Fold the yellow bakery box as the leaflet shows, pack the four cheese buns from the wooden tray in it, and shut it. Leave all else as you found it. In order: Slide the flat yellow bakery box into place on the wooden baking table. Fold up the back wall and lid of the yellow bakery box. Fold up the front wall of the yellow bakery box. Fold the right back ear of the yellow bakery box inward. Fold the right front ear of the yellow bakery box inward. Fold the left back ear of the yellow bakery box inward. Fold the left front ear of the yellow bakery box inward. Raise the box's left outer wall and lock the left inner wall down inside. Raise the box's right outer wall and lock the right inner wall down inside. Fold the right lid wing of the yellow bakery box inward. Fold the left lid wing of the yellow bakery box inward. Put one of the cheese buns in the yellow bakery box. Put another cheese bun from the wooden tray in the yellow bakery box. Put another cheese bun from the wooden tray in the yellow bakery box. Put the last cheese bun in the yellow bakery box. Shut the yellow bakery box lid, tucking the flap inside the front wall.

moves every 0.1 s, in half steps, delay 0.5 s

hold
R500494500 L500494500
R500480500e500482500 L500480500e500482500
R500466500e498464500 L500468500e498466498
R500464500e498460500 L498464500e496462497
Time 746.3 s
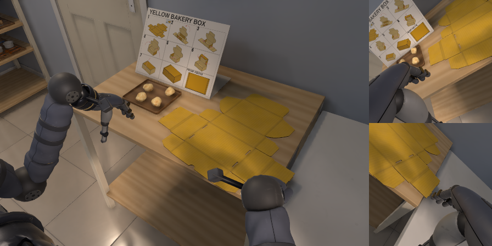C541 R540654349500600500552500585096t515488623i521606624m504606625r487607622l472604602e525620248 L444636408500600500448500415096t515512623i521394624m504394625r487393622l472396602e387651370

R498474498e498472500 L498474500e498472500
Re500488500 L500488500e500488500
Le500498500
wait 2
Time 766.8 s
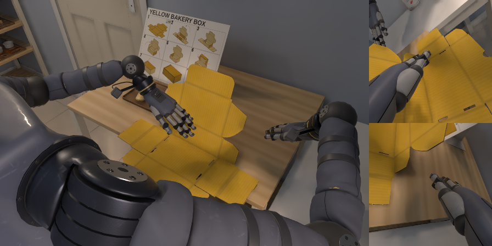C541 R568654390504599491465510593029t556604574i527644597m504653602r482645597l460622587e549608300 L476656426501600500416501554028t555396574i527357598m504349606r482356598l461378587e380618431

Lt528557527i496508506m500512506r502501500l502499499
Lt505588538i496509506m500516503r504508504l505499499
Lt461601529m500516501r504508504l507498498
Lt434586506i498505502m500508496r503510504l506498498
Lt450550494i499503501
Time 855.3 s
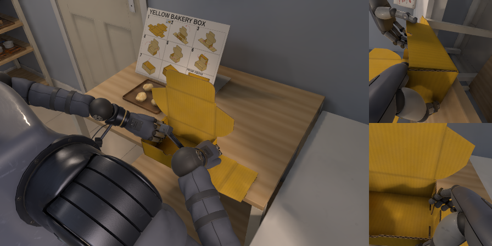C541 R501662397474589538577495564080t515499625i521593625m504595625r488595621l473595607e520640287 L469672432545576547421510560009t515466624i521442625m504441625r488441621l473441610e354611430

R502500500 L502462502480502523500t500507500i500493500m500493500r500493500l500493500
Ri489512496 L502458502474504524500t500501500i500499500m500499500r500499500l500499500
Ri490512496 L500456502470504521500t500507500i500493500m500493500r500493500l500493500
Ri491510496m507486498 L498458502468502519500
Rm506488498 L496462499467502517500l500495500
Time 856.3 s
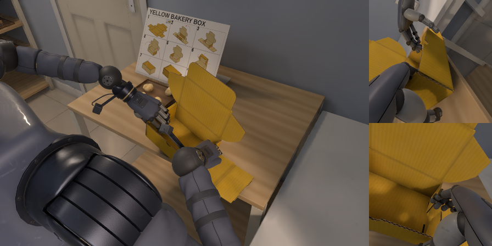C541 R501662397474589538577495564079t515499625i519600625m506586625r488595621l473595607e520639287 L468658432523596518420508560036t514479624i521428625m504428625r488427621l473424609e363592440

Ri503496501m498505500 L479518505490496488500
Rm499504501 L486524502493498491500
L494528501
Rm501502501 L500530502
Rm501501500 L500522500500500500500e504502501
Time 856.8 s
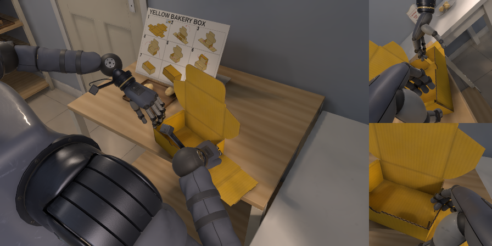C541 R501662397473588538577496564079t515499625i519598625m505587624r488595621l473595607e520639287 L464653431519598494421519558038t514480624i521427625m504427625r488426621l473424609e362593439

Lt501501500i500498500m500498502r500498500l500498500e502500500
L500500498501500504500m500497502
L509474493505500509500m500497503r500499500
L534462479512500514500t500501500
L561468466519500519500m501500500
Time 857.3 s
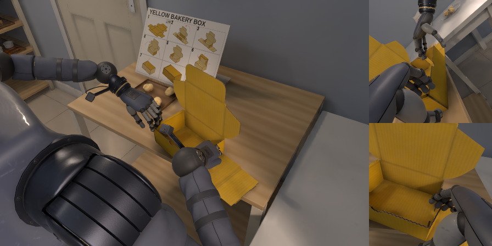C541 R501662397473588538577496564080t515499625i521594626m504594625r488595621l473595607e520639287 L461658432527596489422529555038t514480624i521427625m504427623r488426621l473424609e357598437

L574486460523498522500m500501499e594450530
L575502462525498522500m500501499e606458522
L560526472518498515500e586484508
L538550482
L517564493500500502500
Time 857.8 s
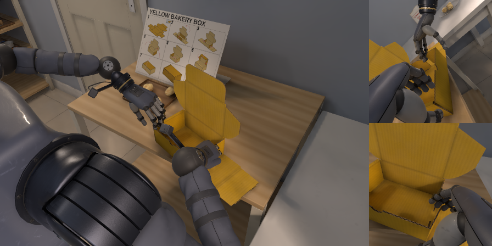C541 R501662397473589538577496564080t515499625i521594626m504594625r488595621l473595607e520639287 L464654430522597493420522556041t515481624i521425625m504424626r488425621l473423609e360594439

L504566499
L500560502
L495556503
L495544503
L495532503
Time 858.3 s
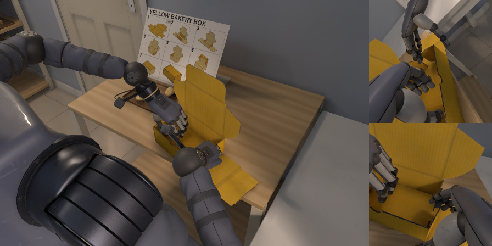C541 R502662397473588538577496564080t515499625i521594626m504594625r488595621l473595607e520639287 L481658422506599509418500557041t515481624i521425625m504425625r488425621l473422609e384588443

L493524503
hold
hold
hold
R502476500t500501500i500499500m500498500r500498500l500498501e513494506
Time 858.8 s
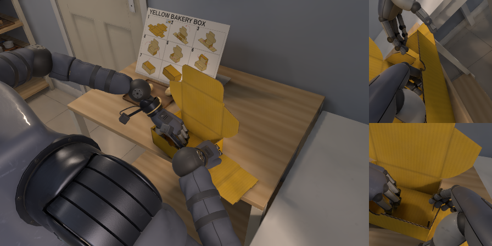C541 R501662397473588538577496564080t515499625i521594626m504594625r488595621l473595607e520639287 L481673422506599508418501557041t515481624i521426625m504425625r488425621l473422609e386597440

R505452497t500509500i500491500m500491500r500490500l500492502e523488510 Li500498501
R510450490496488497500t500511500i500488500m500489500r500489500l500495502
R513460484495476495500t500502500i499499500m500499500r500495500l500497501
R515480486495470493500t501514500i499494500m500496500r500497500l500496500 L497510506502502502500e500492502
R516496491495468493500t500503500i500497500r500498500l500496500 L498498510502504502500
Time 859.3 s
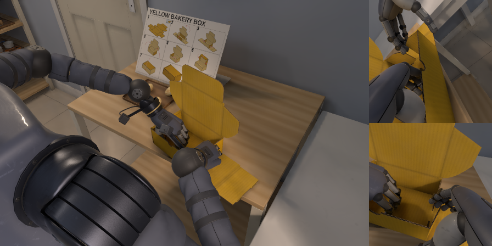C541 R501662396473588538577496564080t515499625i521594626m504594625r488595621l473595607e520639287 L481673422507599508418501557041t515481624i521426625m504425625r488425621l473422609e386598440

R516502491495466491500 L508496515502508500500t501500500
R514502490495466491500t500507499i500495500m500496500 L517496521502514500500
R512500488493466491500t500499500i500500499m500499500 L519496519500518500500
R512502488493466491500i500501500 L519496521500518498500i500501499
R512504488495466493500m500501500 L519502521500516500500t499500500
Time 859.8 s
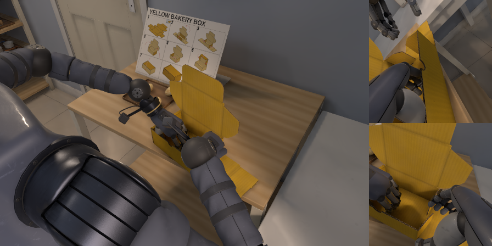C541 R504652393471591530564495577057t515512625i521584626m504585625r488585621l473586610e530632286 L481673423506599508419500558042t515481624i521425626m504425625r488425621l473422609e386597440

R512502488495466493500 L517508519500516500500
R512502488495466491500 L510516512
R512500490495466491500 L505522507
R512502490495466493500 L501524504t499500500i500500501
R514506492493466493500
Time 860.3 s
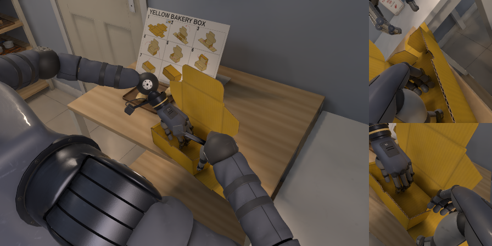C541 R508652389472595516535495594055t515512625i521582625m504582625r488583621l472585609e539620283 L485672428508599508428500569041t516481624i521425625m504425625r488425621l473422609e391599439

R516510491493466491500 Li500499501
R516514487495466491500 Lt498498500
R515524474496466489500 Li499497501
R514540464498468489500 Lt497497500
R514558454504474490500
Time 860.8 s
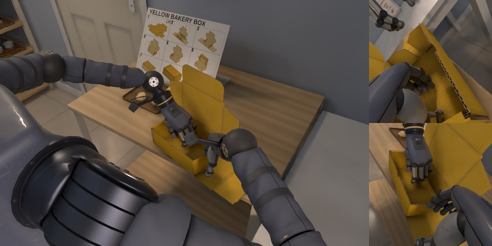C541 R510652385475597504506497600056t515511625i521582626m504582625r488583621l472585609e545612283 L487673430508599507432500573042t516482624i521426625m504425625r488425621l473422609e396601438

R515570448510482491500 Li499497501
R513558462521490497500 Lt497497500i499497501
R511540482530496505500 Li499496501
R509528493533500508500 Lt497496500
R510520500535502508500
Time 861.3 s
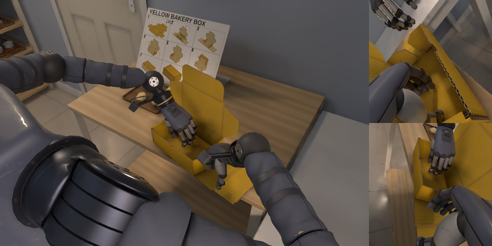C541 R514660377487599494471502596056t515511625i521582626m504582625r488583621l472585609e546607281 L488673430509599507432501573042t516482624i521427625m504425625r488425621l473422609e396601438

R512518502535502506500
R512520500534502506500e463538465 Li500495501
R512522500533502508500 Lt496497500
R512522500533500508500
R517518509530502505500
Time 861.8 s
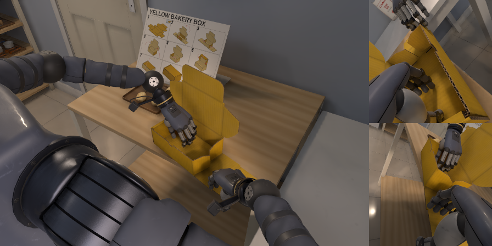C541 R516671370486598514465482592056t515511625i521582626m504582625r488583621l472585609e544603268 L487673430509599507432501573042t516482625i521426625m504425625r488425621l473422609e396601438

R523514522524502504500 L499526504502500502500
R525508535514500502500 Lt499498499
R526502541 Lt500499499i499494500
R518500527
R506500511 Lt501500500
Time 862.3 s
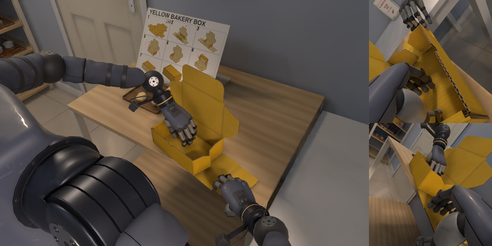C541 R519676370480586548470448580056t515511625i521582626m504582625r488583621l472585609e531616258 L488673430509599506432501573040t514480625i521426625m504425625r488425621l473422609e396601438

Lt502501500i499494501
L499524504t502501501
Lt503501501i499494502
Lt503502501
R503504505t500500499
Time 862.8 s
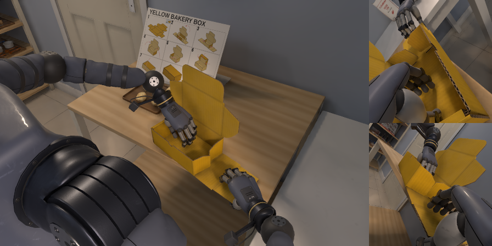C541 R524677377479581555471441575056t515511625i521582626m504582625r488583621l472585609e525626263 L488673430509599506432502574039t513479624i521426625m504425625r488425621l473422609e396601438

Lt502502500
R503504505
Li500500501
Rt500500501 Li500498500
Lt501496500i501503499m500502500
